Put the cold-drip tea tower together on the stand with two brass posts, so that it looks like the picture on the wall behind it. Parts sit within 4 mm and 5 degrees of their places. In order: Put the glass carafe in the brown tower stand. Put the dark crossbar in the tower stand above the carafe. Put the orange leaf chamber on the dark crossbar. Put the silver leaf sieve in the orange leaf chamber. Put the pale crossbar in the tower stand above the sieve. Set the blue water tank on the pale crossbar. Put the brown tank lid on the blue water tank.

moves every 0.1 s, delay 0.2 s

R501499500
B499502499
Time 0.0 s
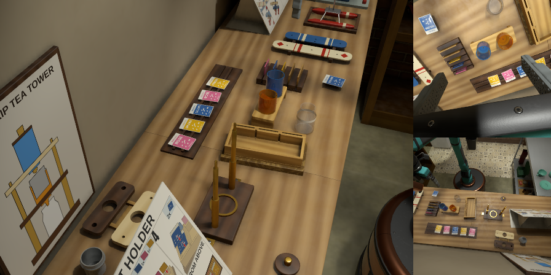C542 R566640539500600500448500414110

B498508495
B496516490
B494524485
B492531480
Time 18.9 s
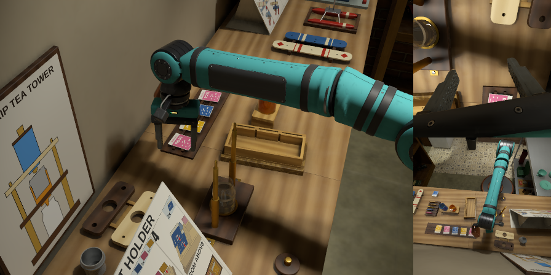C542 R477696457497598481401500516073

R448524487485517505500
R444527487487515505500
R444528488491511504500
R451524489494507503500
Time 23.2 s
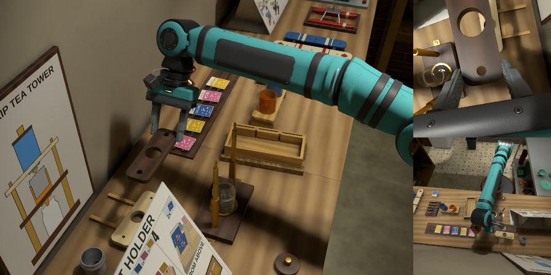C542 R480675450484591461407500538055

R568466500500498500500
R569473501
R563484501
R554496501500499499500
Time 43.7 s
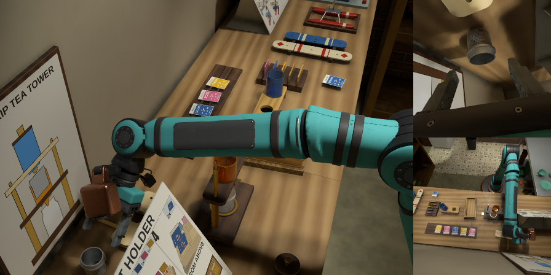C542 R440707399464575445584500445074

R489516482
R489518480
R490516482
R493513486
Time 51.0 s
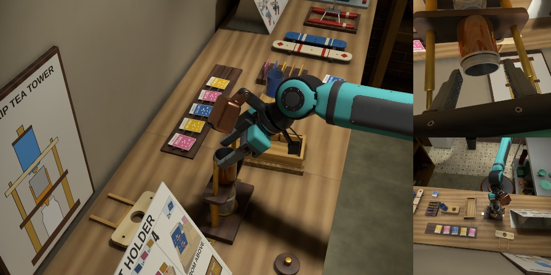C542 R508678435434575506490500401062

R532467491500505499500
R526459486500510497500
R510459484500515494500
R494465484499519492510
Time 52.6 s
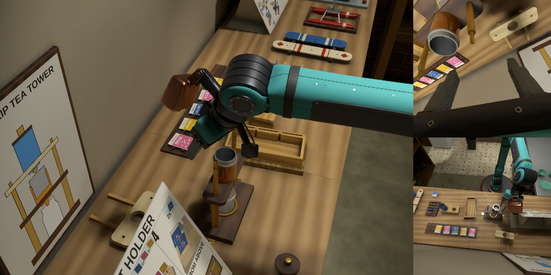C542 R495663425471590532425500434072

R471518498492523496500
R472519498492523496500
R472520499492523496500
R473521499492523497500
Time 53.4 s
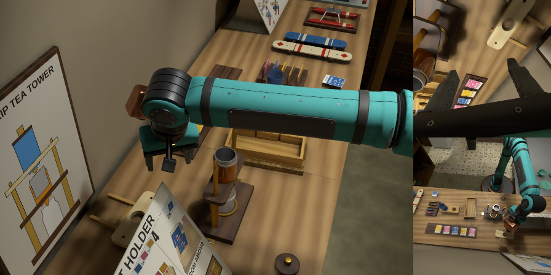C542 R476676424495597524402500479072

R475525498491523500500
R475526497491523500500
R477527497491523501500
R477529497491523502500
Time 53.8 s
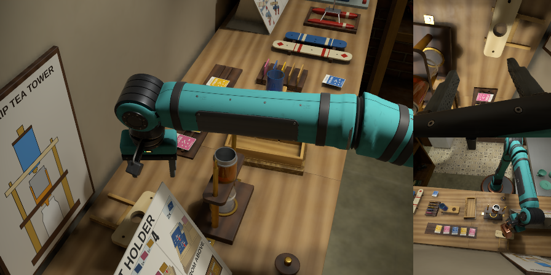C542 R467685424501599514400500508072

R478534497491523503500
R478540498492522503500
R481548499494517502500
R485551499496511501500
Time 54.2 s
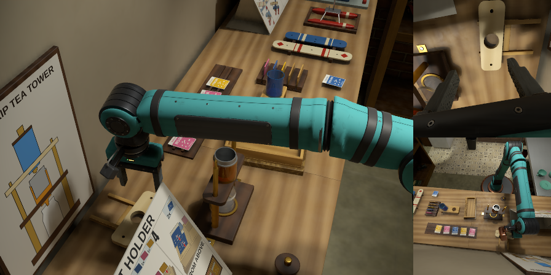C542 R460694423501600505405499530072

R491544499498506501500
R496532499
R499518500
hold
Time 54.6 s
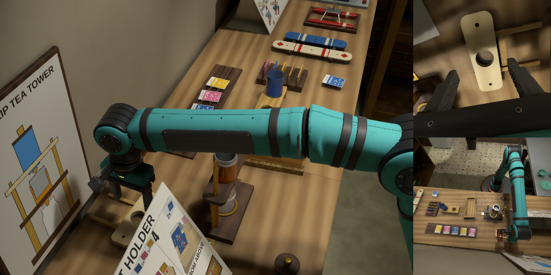C542 R455710423500600501409500542072

hold
hold
hold
R501502499
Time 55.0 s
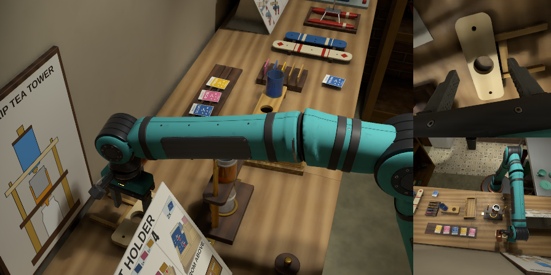C542 R455713423500600501410500543072

R501507499
R501516499
R501523500
R501525500499499500500
R501523500
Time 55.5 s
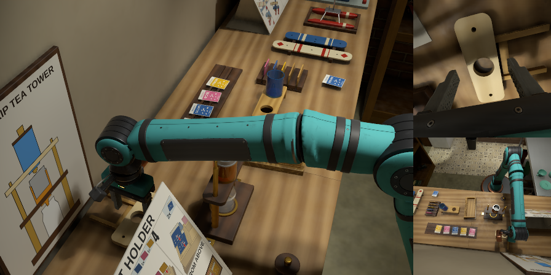C542 R455716423500600501409500542072

R502518500
R501512499
R502507499
hold
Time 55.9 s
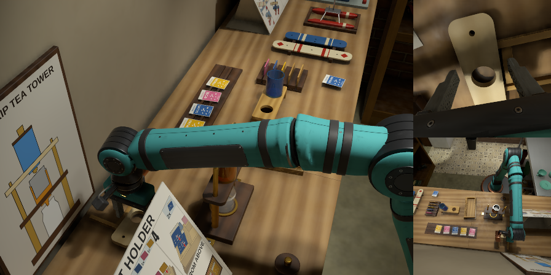C542 R455724423500600500409500542072

hold
R501499500500500500476
hold
hold
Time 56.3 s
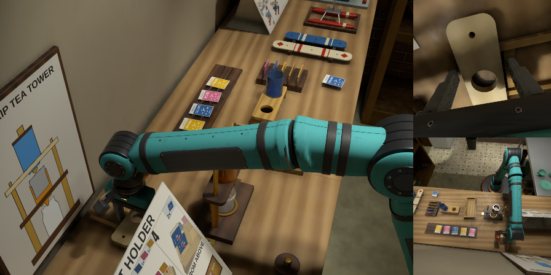C542 R455725423500600500409500542072

hold
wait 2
R501492499501500500490
R501485499
R504470500
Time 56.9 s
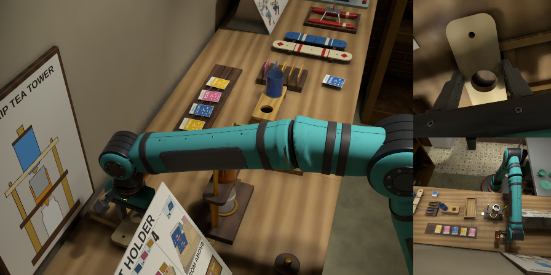C542 R455725423500600500409500542056

R508457501
R516445503
R523437504500499500500
R531434505500498500500
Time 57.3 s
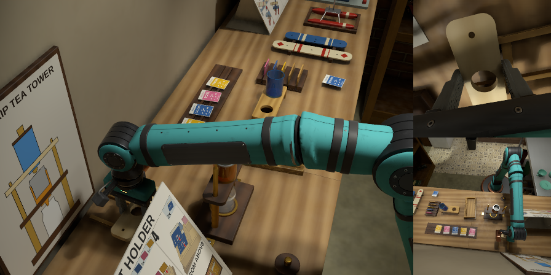C542 R457714423500600500409500542056

R535434505
R539436506500498500500
R542437507500498500500
R545439508500497500500
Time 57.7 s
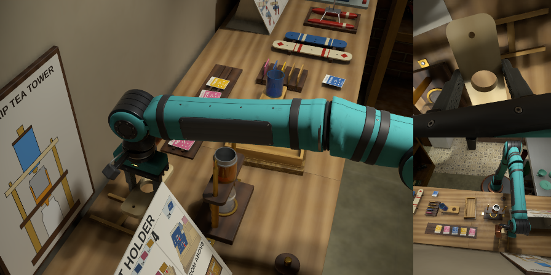C542 R466694425500600500408500540056

R548441508
R551445508500498500500
R555449509500498500500
R559455509500498500500
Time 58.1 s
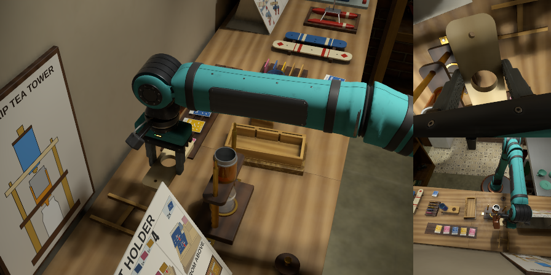C542 R481676428499600500407499538056

R562463510
R559477510
R551491508
R537501506
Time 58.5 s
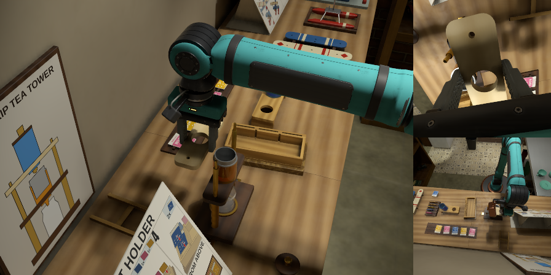C542 R499664431499600500407499536056

R523504503
R512503502
hold
hold
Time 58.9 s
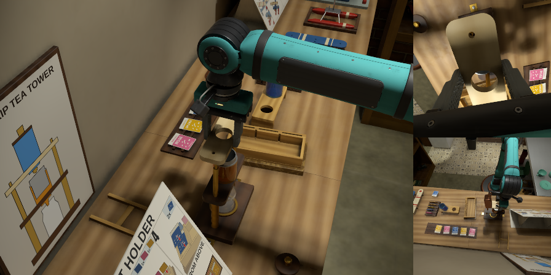C542 R508665432500600500407500536056

R502499499
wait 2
R501501500500499500500
R501503500499498500500
R501506500
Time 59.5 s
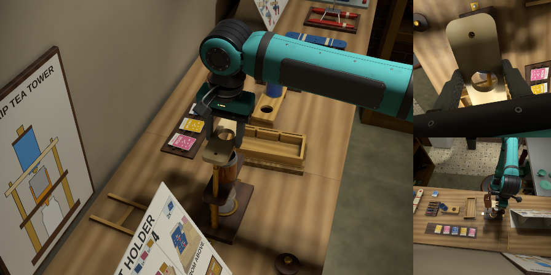C542 R509665432500600500407500536056

R501507499
R502508499
R502508499
R502511500
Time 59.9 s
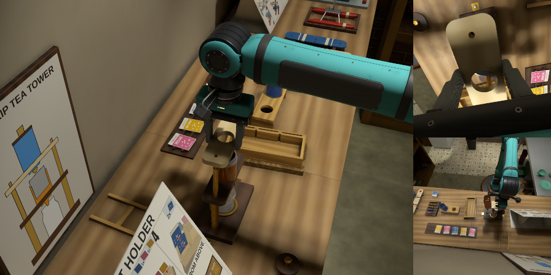C542 R508668432500600499406500534056

R501512500
R501511500
R501508499
R501505499
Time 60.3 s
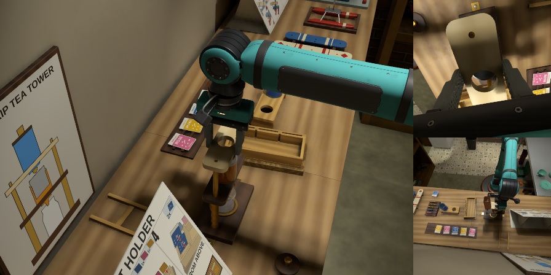C542 R509672432500600499406500534056

hold
hold
R502500499500500500516
hold
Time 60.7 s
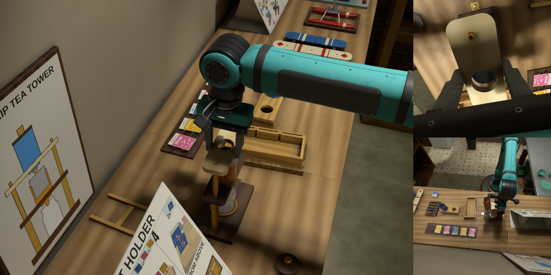C542 R509673432500600499406500534056

hold
hold
R501497500
R501492500
R501485500
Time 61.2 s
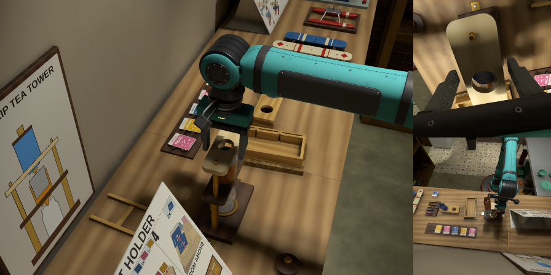C542 R509673432500600499406500534072

R504475505
R508469512
R516472529502498499500
R525479546504495499500
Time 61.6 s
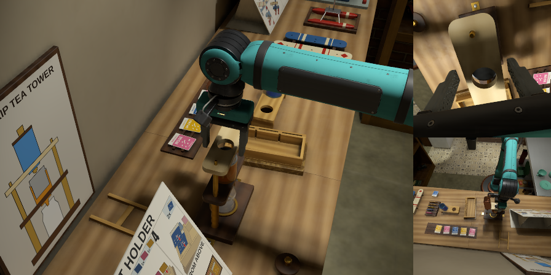C542 R509669433500600499406500534072

R531489559508491498500
R534497564512487497504
R534503565515484496500
R533506565517483496500
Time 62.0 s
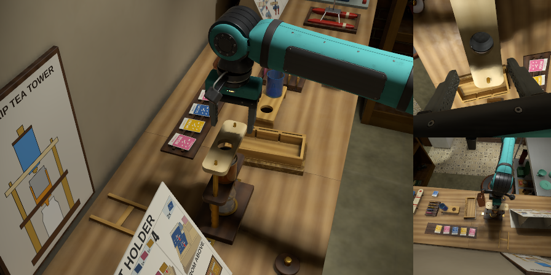C542 R516663447501600504404500529073

R532509565518482497500
R531511564518482498500
R530514563518482499500
R530516562519482500500
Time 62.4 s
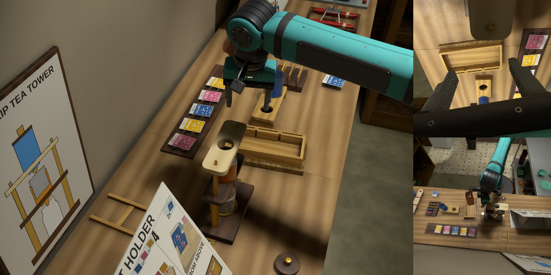C542 R526665467502598521401500511076

R529518562519481501500
R529519561519481502500
R528520561518481503500
R527521560518482504500
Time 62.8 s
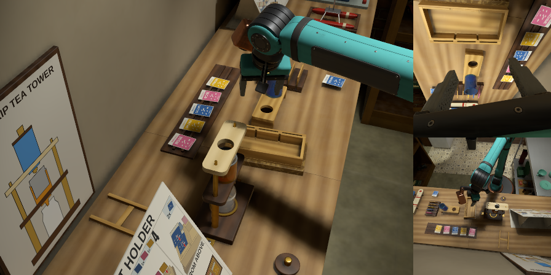C542 R535670487496592539400500491076

R527522559518482505500
R526524558518482505500
R526525557518482506500
R525527556517482507500
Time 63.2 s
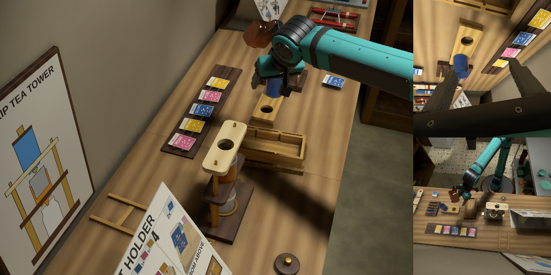C542 R543678506484583553404500471076

R525528555516483508500
R525528555515484507500
R526527554512488506500
R526526550508493504500
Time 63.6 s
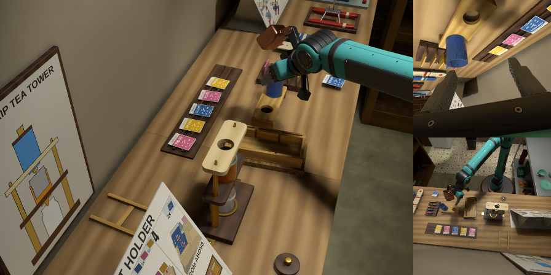C542 R550686523467572561412499453076

R522522541505497503500
R516516529
R510509517
hold
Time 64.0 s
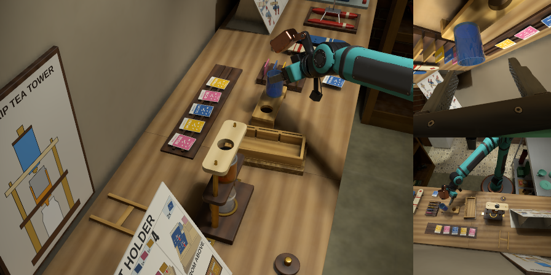C542 R558694538458565564416500445076

hold
hold
hold
hold
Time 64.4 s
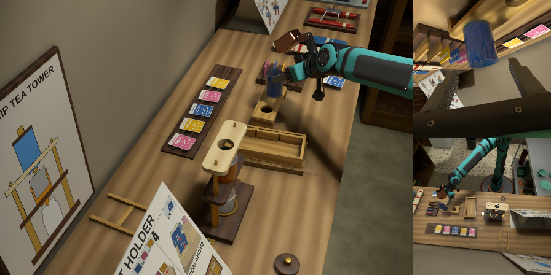C542 R559696542458564564416500445076

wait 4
R498502502
R496506505
R492514511500499499500
R488522517
R485528521
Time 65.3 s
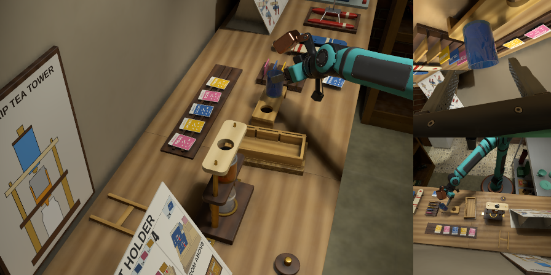C542 R558698543458564564416500445076

R483531523500500500500
R485528521
R488522517
R492516512
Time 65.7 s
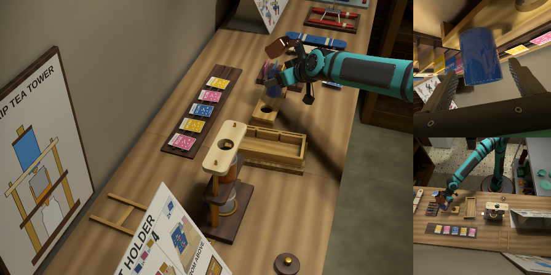C542 R553708550458565564417500445076

R495511509
R497506505
hold
hold
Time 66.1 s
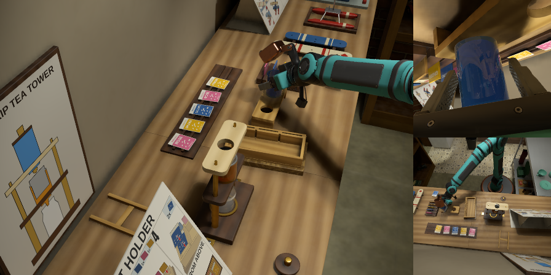C542 R551712554458564564417500445076

R500500499500500500473
hold
hold
hold
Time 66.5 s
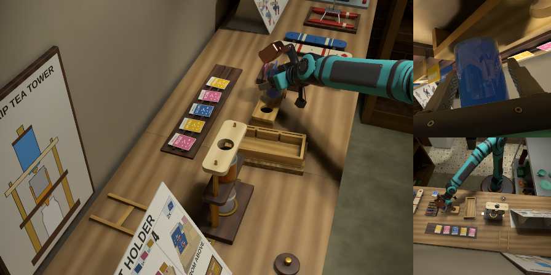C542 R551713554458564564417500445055

hold
R500499500500500500491
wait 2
R501493499
R501486499
R501476499
R500469498
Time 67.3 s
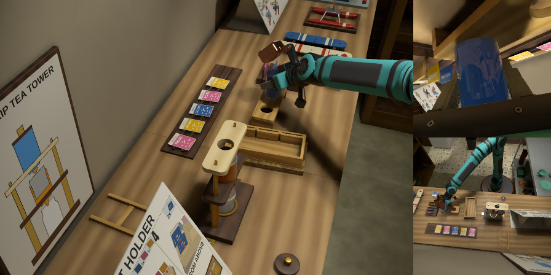C542 R551712554458564564417500445055

R499461494
R496454488
R491449475500498500500
R486448463500496500500
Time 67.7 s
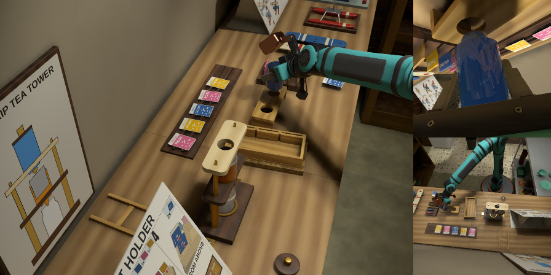C542 R551701553458564564417500445055

R482449452500495500500
R480452445500494500500
R478455441500493500500
R477457439500492501500
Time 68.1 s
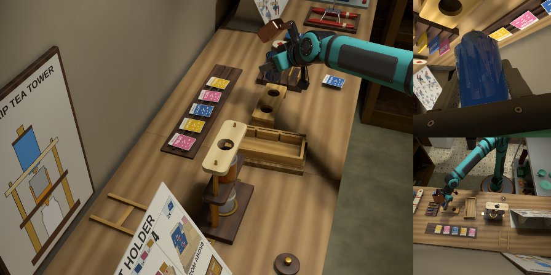C542 R545686540455564562419501441055

R476460438500492501500
R476461437500492501500
R476464436500492500500
R476465435500492500500
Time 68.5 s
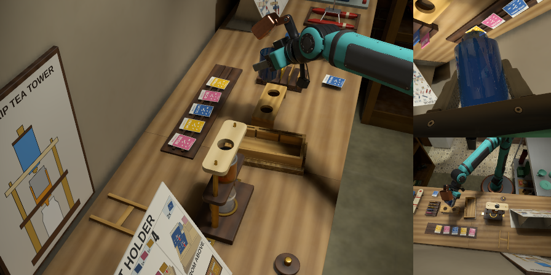C542 R538673521450564558424500435055

R475468434500492500500
R475470433500492500500
R474473432499492500500
R474475431499492500500
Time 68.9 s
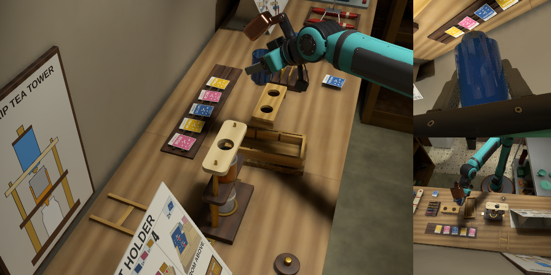C542 R530663501446564555430501429055

R474478430499492501500
R474481429500492501500
R474483428500492501500
R473486428500492500500
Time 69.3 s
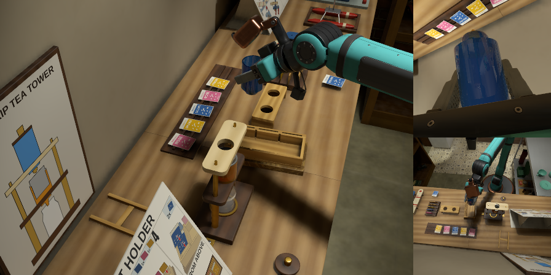C542 R521656480442564550436501424055

R473489428499493500500
R473493428499494500500
R475499432499495500500
R477503438
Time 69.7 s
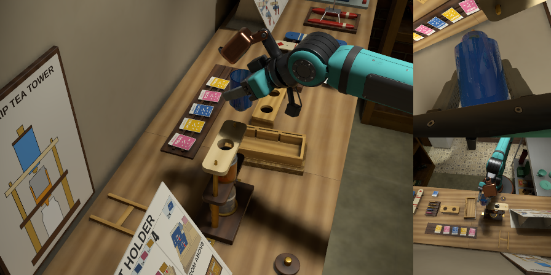C542 R512652457438564545441501419055

R482506451
R487507465
R493505480
hold
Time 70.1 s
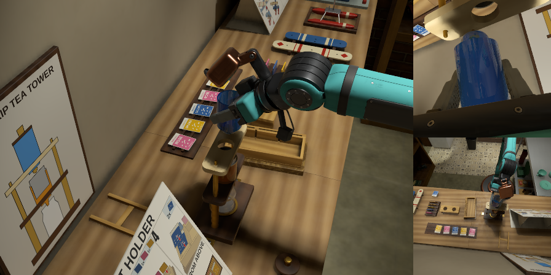C542 R506654441437564544443501418055

hold
hold
hold
R501499499
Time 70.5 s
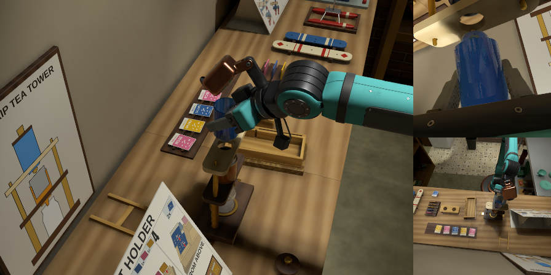C542 R505655439437565543444500417055

hold
R502499499
hold
R502499499
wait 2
R501501499
R501504499500500501500
R501507499
